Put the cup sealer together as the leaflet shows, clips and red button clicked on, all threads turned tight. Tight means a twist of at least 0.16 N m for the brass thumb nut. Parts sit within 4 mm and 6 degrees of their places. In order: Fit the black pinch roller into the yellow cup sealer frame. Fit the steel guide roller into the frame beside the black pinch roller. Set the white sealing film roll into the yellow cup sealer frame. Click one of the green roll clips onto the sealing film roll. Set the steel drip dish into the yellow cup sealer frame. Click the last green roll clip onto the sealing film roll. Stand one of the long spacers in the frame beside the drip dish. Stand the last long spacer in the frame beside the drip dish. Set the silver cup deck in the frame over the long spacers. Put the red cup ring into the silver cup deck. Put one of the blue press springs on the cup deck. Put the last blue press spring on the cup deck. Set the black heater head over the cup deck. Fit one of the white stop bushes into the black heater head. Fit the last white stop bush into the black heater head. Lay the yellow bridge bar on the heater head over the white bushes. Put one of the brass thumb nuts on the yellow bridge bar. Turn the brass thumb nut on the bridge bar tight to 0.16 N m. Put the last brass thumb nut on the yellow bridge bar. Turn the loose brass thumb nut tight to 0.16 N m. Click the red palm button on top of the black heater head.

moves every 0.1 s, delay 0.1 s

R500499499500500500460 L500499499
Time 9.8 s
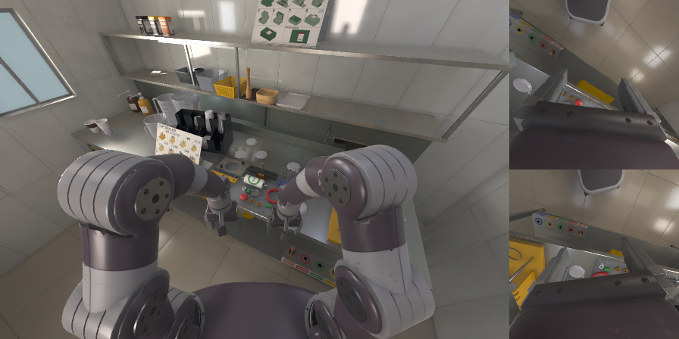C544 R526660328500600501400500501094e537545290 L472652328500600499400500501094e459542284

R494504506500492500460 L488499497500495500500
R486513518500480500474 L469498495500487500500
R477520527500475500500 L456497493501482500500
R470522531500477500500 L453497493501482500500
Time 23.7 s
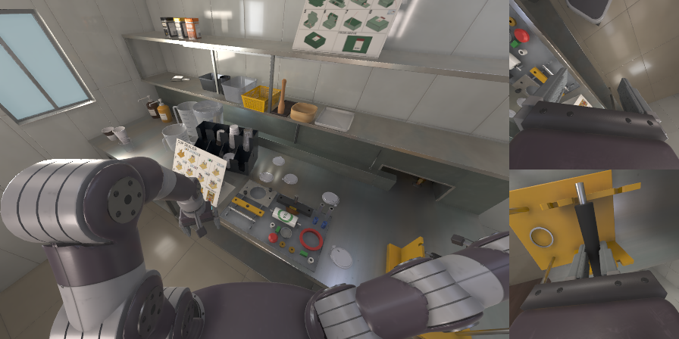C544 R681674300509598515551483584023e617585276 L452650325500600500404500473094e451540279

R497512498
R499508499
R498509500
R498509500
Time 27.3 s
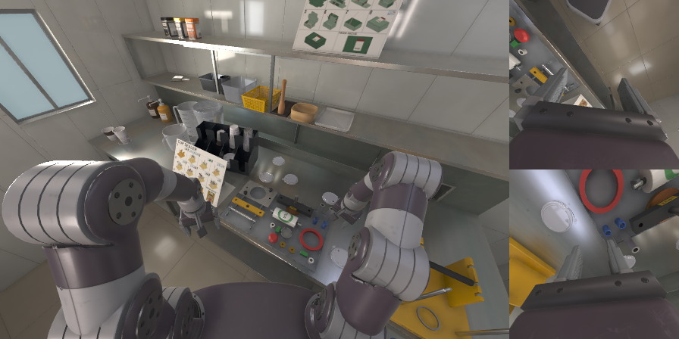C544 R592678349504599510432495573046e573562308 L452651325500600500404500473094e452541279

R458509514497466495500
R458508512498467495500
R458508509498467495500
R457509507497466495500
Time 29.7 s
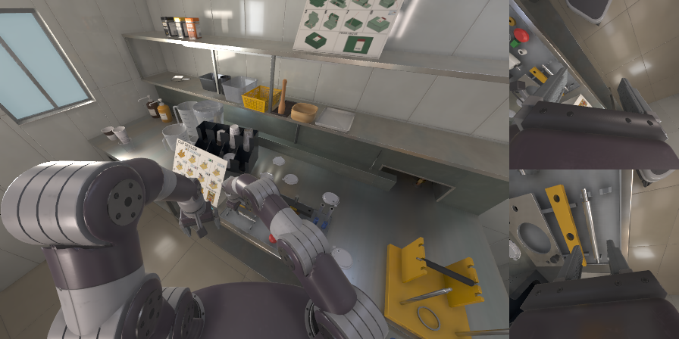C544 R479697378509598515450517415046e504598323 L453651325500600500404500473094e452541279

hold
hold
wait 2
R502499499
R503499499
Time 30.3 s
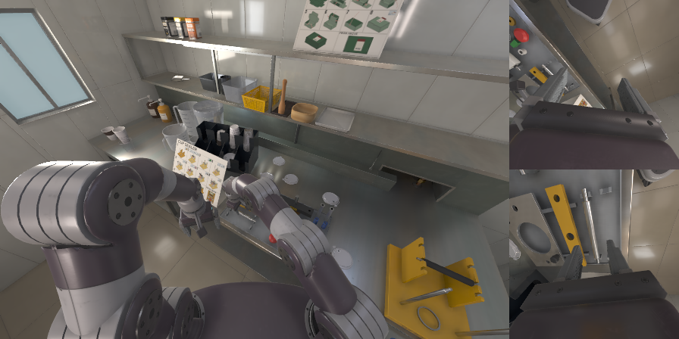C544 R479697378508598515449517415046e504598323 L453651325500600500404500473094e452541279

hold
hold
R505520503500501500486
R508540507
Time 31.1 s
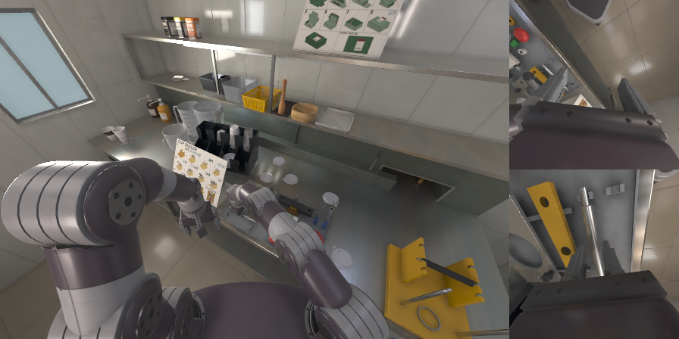C544 R482714381509599514448517416032e505613326 L453651325500600500404500473094e452541278

R501507500
hold
hold
R501499499500500500480
R501499499
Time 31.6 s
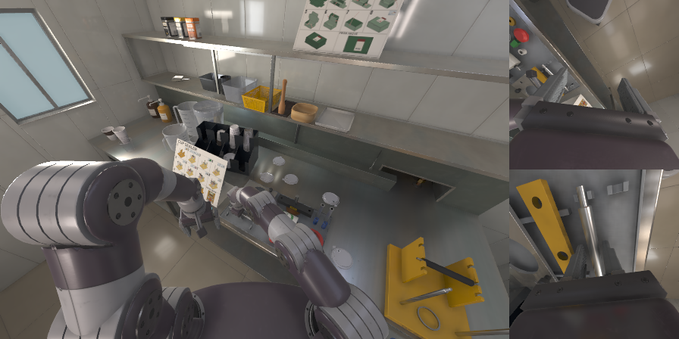C544 R482717382509598515448517416032e505617327 L453651325500600500404500473094e452541279

hold
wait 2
R501499500500500500494
hold
hold
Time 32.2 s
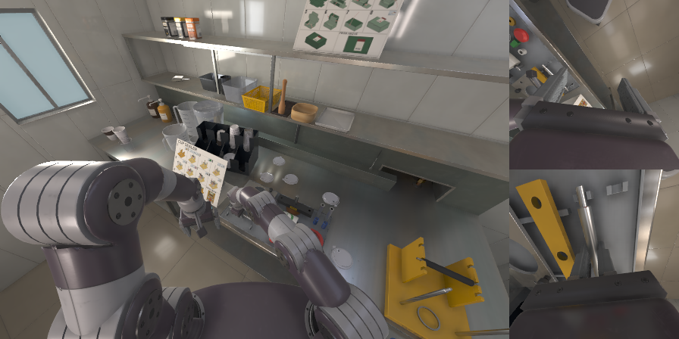C544 R482717382509599515448517416018e505617327 L453651325500600500404500473094e452541279

R501485500
R503471499
R511461496500503500500
R523460491500507500500
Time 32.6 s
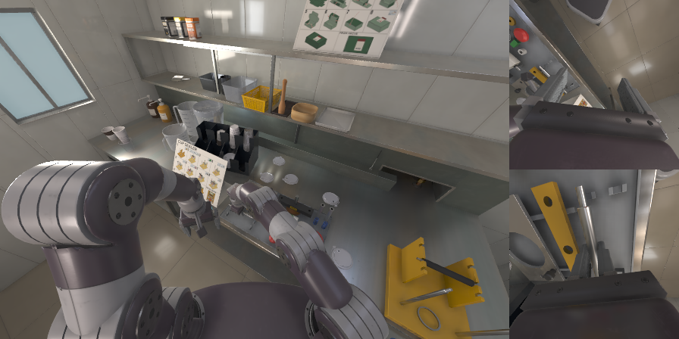C544 R483710381509598515448517416018e506611326 L453651325500600500404500473094e453541278

R540470486500512501500
R555482482500516501500
R561489480500518501500
R562489480500519501500
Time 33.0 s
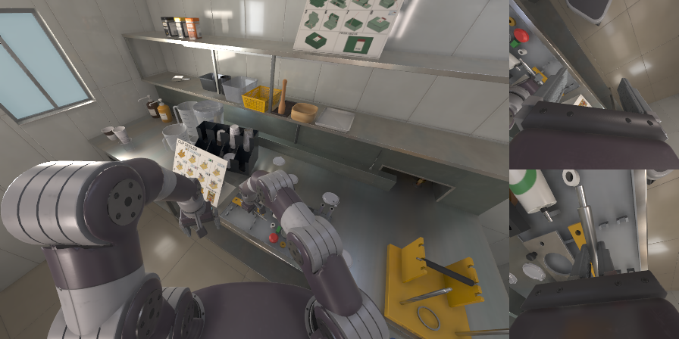C544 R501699376510599514433517428018e514593326 L453651325500600500404500473094e452541279

R561489479500519501500
R560490479500519501500
R561490479500519501500e535478499 Le500501501
R561489480500519501500
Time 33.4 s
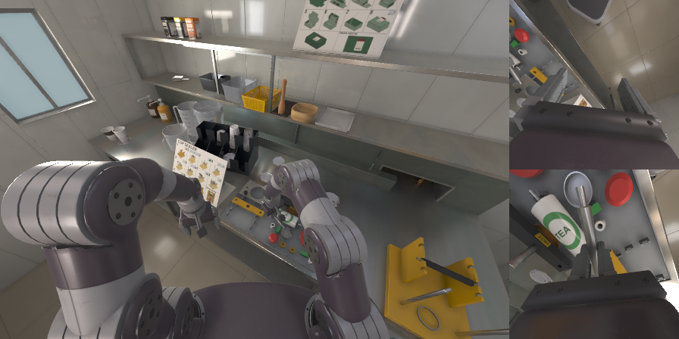C544 R526696368510599512415515449017e528581325 L453651325500600500404500473094e452541279

R560489481500520501500
R559489483501522501500
R557489487502526502500
R553488490502531503500
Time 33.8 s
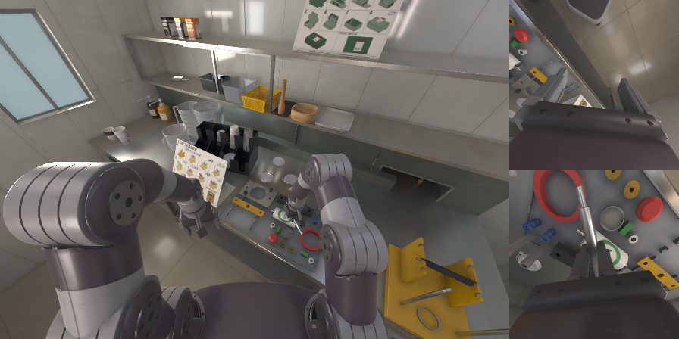C544 R551692360511599510403513477017e543574323 L453651325500600500404500473094e452541279

R551488491502533504500
R551487490503534504500
R551487488503533503500
R551487485503534503500
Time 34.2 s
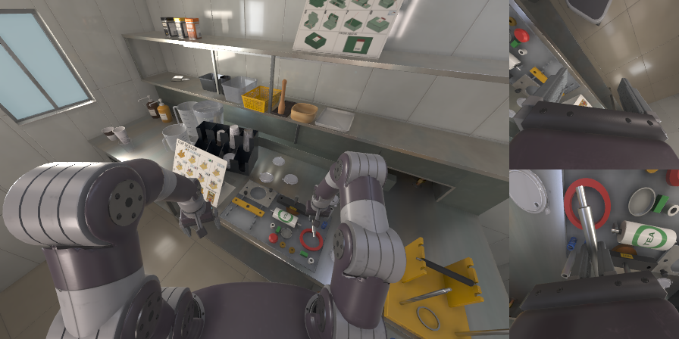C544 R573687356509599509403506525017e559570319 L453651325500600500404500473094e452541279

R550487482503534503500
R549487479503534503500
R547487476503534503500
R546487474503534503500
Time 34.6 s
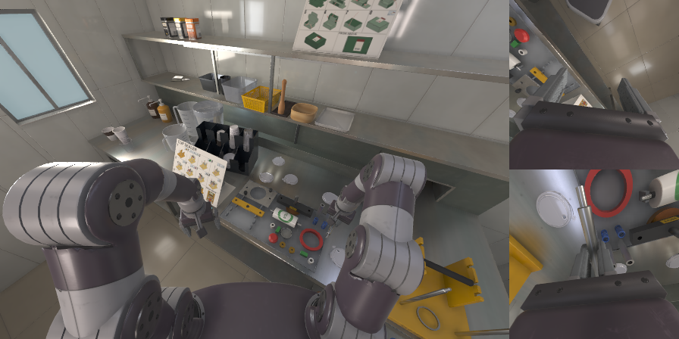C544 R594682349507599509427499568017e571567312 L452651325500600500404500473094e452541279

R545488471503534503500
R544487469504534503500
R541487466504534503500
R539487465503534503500
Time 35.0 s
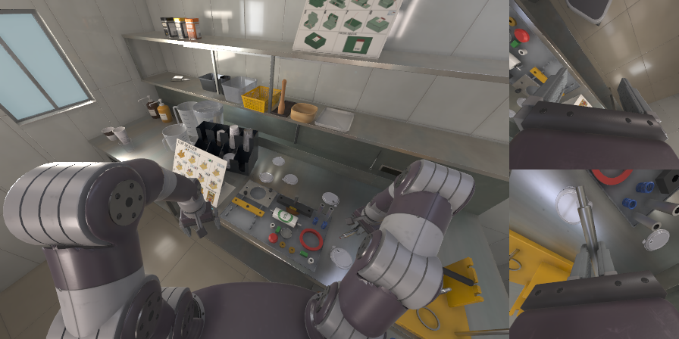C544 R613678336507599511469491595017e582563302 L452651325500600500404500473094e452541279

R540487464503534503500
R541487463504534503500
R545487464504533502500
R549488465504532502500
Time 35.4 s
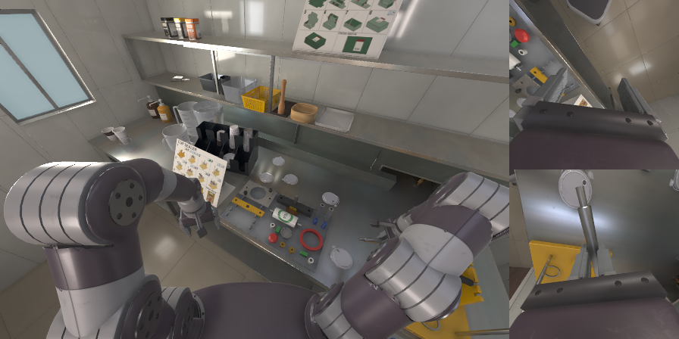C544 R630673322507599513518485597017e590561291 L452651325500600500404500473094e452541279

R550490467503527502500
R546493469502519501500
R543497470501511500500
R540501471
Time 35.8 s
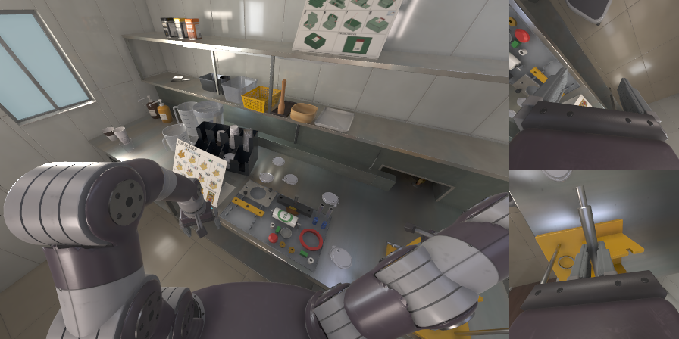C544 R651670308509599515550483585017e599564282 L452651325500600500404500473094e451541279

R538502472
R538502471
R538503472
R535503474
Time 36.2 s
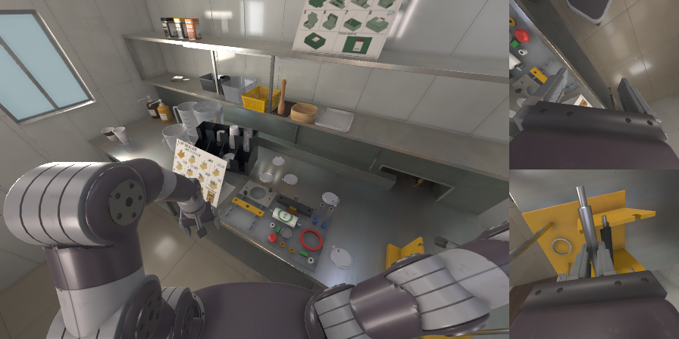C544 R667671296509599515551483584017e608571275 L452651325500600500404500473094e451541279

R521501483
R507498493
R500497499
hold
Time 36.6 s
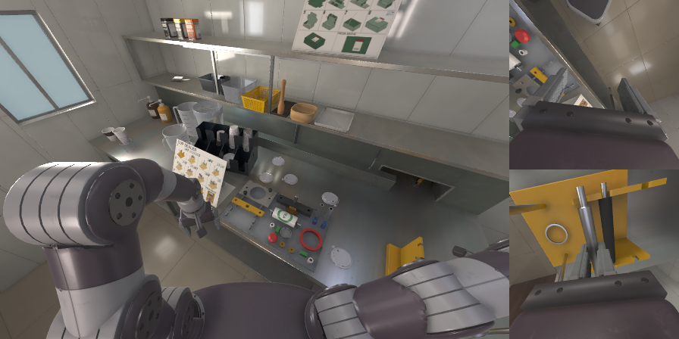C544 R675672290510598514552483584017e612577272 L452651325500600500404500473094e451541279

hold
hold
R499499500
R498499500
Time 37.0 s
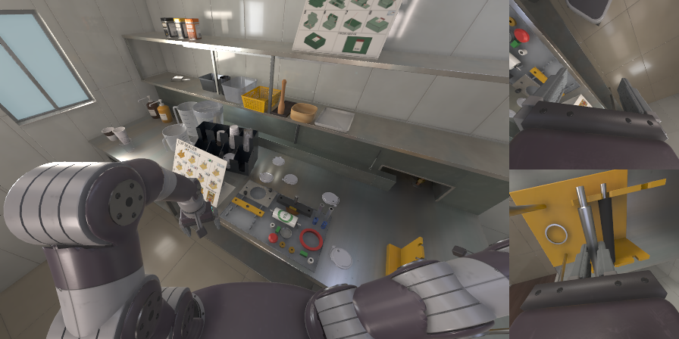C544 R675672290510598514551483584017e613577271 L452651325500600500404500473094e451541279

hold
hold
hold
hold
hold
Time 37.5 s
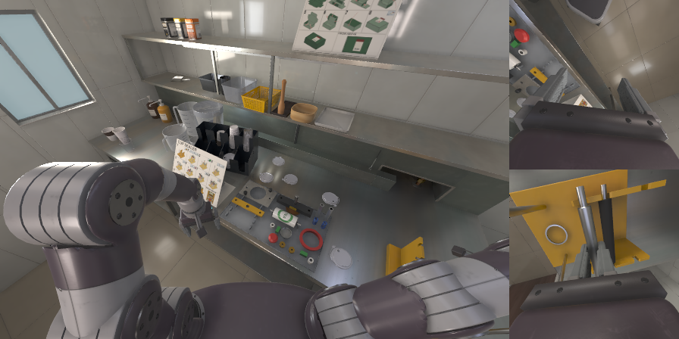C544 R675672291510598514551483584017e613577272 L452651325500600500404500473094e451541279

B500498500
B500497500
hold
hold
hold
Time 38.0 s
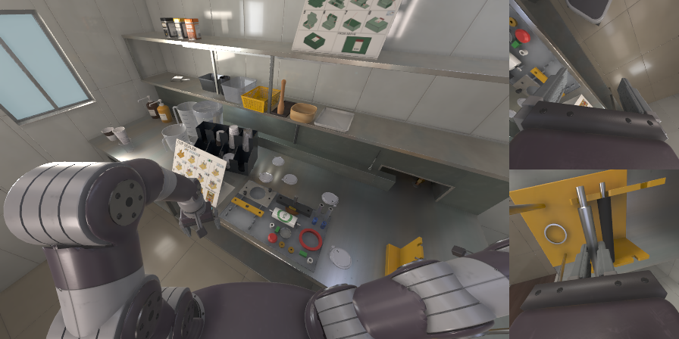C544 R675672291510598514552483584017e613577272 L452651325500600500404500473094e451541279

hold
R498498500
R498499501
hold
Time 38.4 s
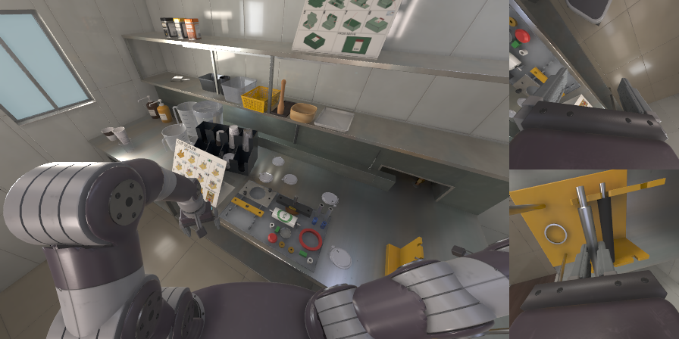C544 R675672291510598514551483584017e613577272 L452651325500600500404500473094e451541279

hold
R499498500
hold
hold
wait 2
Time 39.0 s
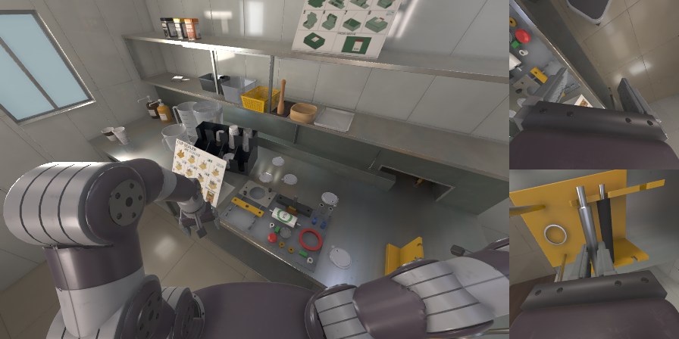C544 R675672291510598514551483584017e613577272 L452651325500600500404500473094e451541279

hold
R498498499
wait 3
R500509499501500500500
R501519499
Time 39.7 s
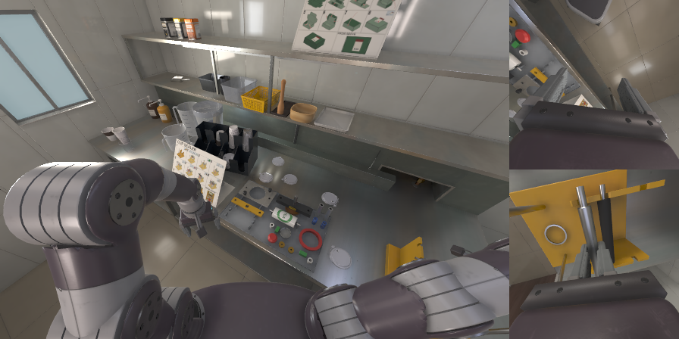C544 R675672291510598514551483584017e613576272 L452651325500600500404500473094e451541279

R501519499
R500513499
R499509499
R498508499
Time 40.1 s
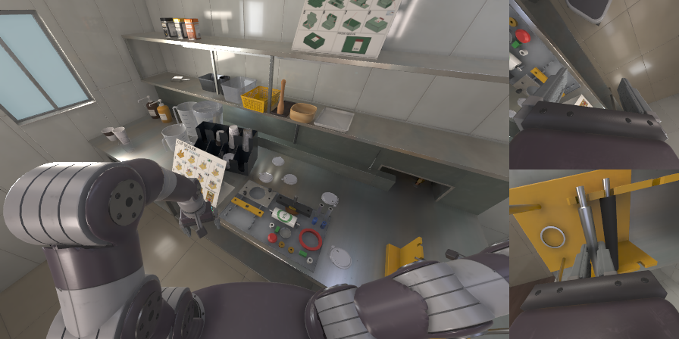C544 R675679291509598515552482584017e615581272 L452651325500600500404500473094e451541279

R498509499
R500508499
R499505499
R499501499500500499500
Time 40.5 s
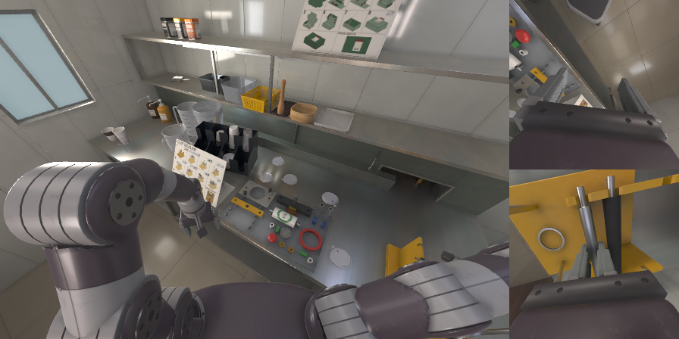C544 R675684291509598516551482584018e616584272 L452651325500600500404500473094e451541279

hold
hold
R499499500500500500500
hold
hold
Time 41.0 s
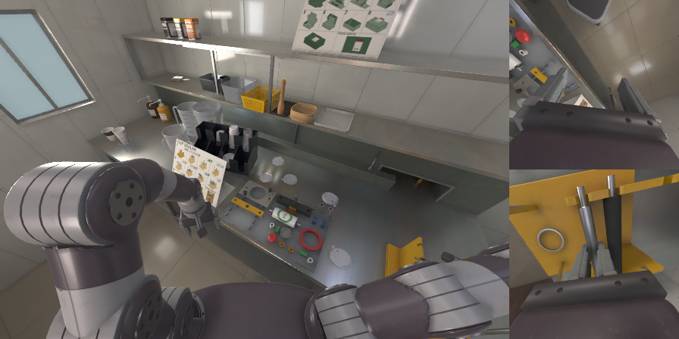C544 R675684291509598516551481584017e617584272 L452651325500600500404500473094e452541279

hold
R499499499500500499510
R499499499500500499508
hold
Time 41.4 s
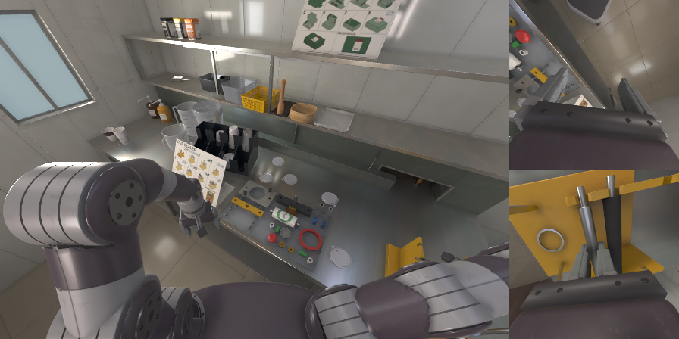C544 R675684291509598517551481584017e617584272 L452651325500600500404500473094e451541279

hold
hold
hold
R499497500
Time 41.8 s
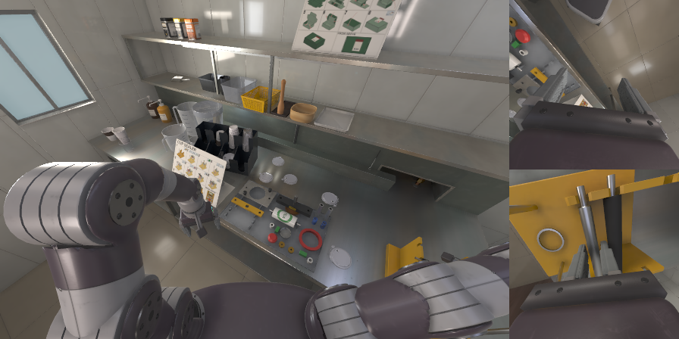C544 R675684291509598517551481584025e616584272 L452651325500600500404500473094e451541279

R498487498499500500500
R495474496
R484471502
R472476513
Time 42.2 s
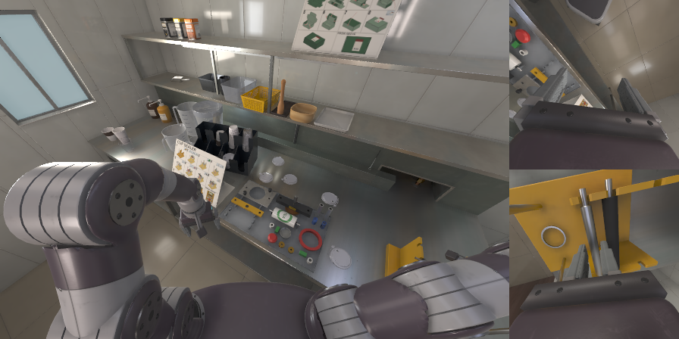C544 R674678290510598516551482584025e614580271 L452651325500600500404500473094e451541279

R463484522
R460491527
R459495528
R459495528
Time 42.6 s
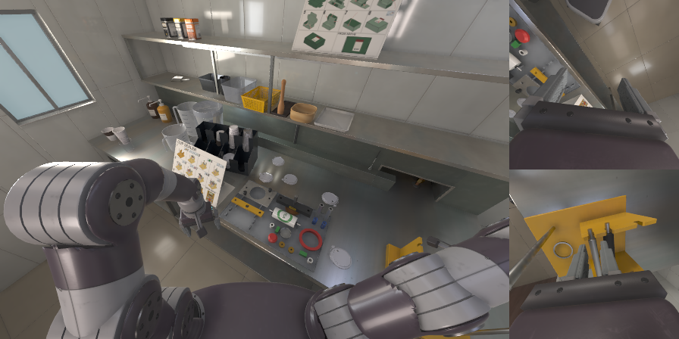C544 R659672300510598516551481584025e606569276 L452651325500600500404500473094e452541279

R457497529500500501500
R455501531500501502540
R453505534499502503540
R451508536499503504540
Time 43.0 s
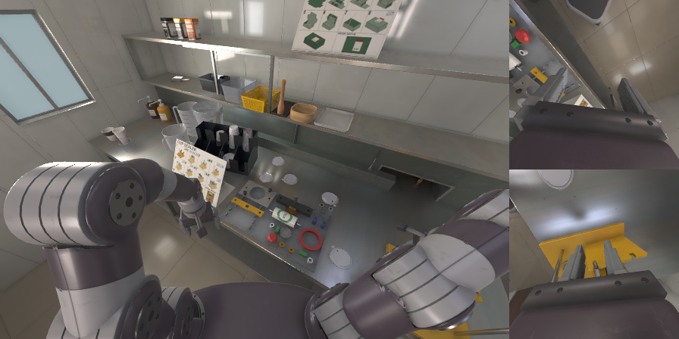C544 R641672313509598515552483583052e597563283 L452651325500600500404500473094e452541279

R451510538499503504520
R452510540499503504500
R452511539498503505500
R452511537498503504500
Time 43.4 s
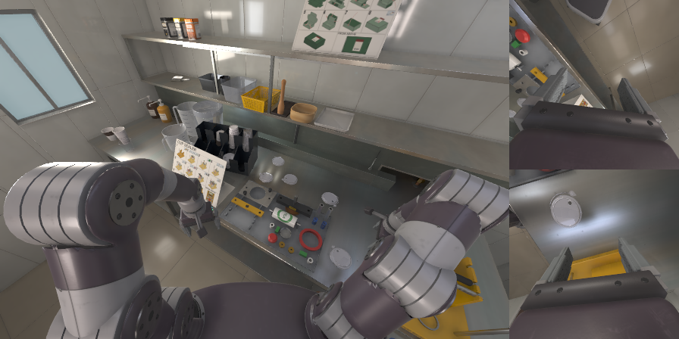C544 R622676330505599512557487581086e589563294 L452651325500600500404500473094e452541279

R449511534498503503500
R447511531498503503500
R445510528498503503500
R444510525497503502500
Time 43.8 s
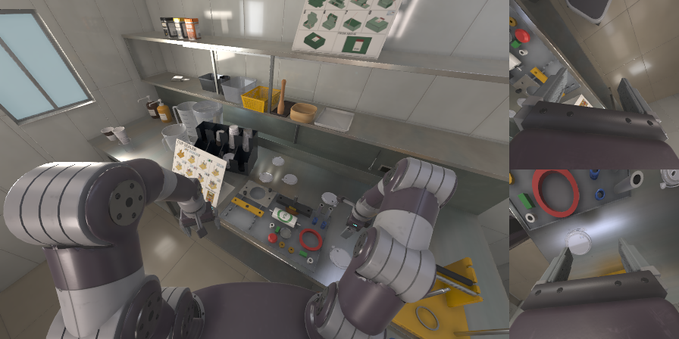C544 R600681344501600508561493579086e580565306 L452651325500600500404500473094e452541279

R443508521497503501500
R441507520497503501500
R442508522498500501500
R445510526499496501500
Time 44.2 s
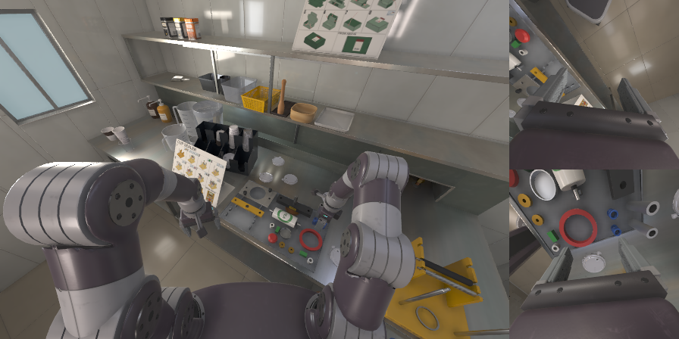C544 R576685354500600503564498577086e567568316 L452651325500600500404500473094e452541279

R446512528499494501500
R447513529500493500500
R447513530500493500500
R448512528499493500500
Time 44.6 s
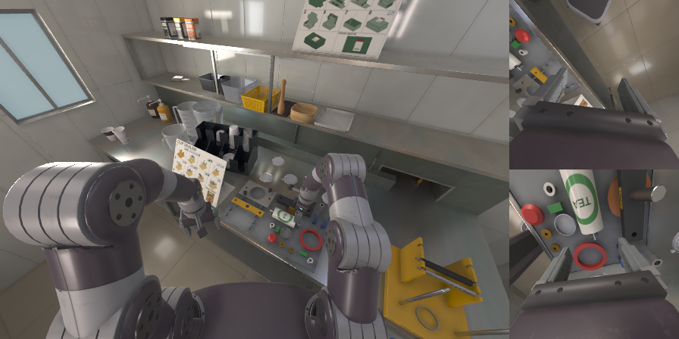C544 R554690366501600501557499582086e553575324 L453651325500600500404500473094e452541279

R462509520500495501500
R480505510
R493501504501499501500
hold
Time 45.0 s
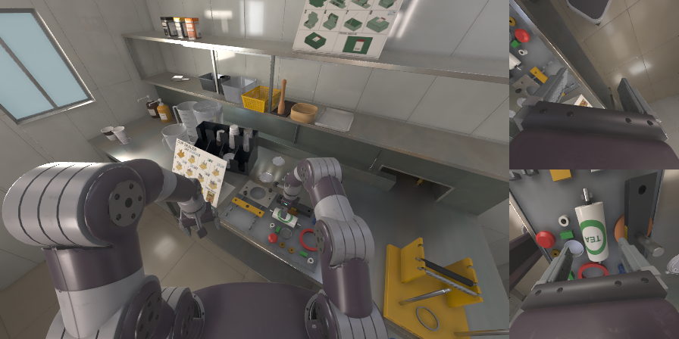C544 R541693373500600501552499585086e544582329 L453651325500600500404500473094e452541278

hold
hold
hold
hold
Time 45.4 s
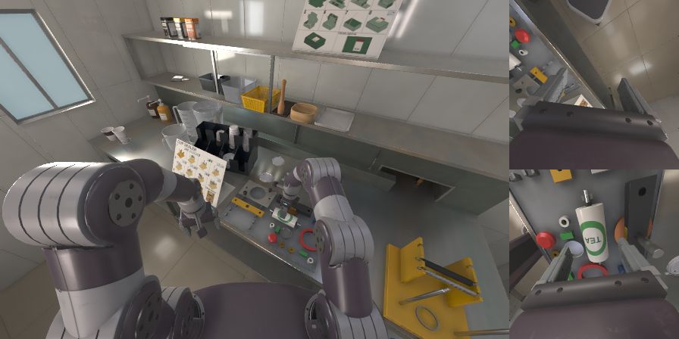C544 R541693374500600501552499585086e543582329 L453651325500600500404500473094e452541279

hold
R501499498
hold
hold
hold
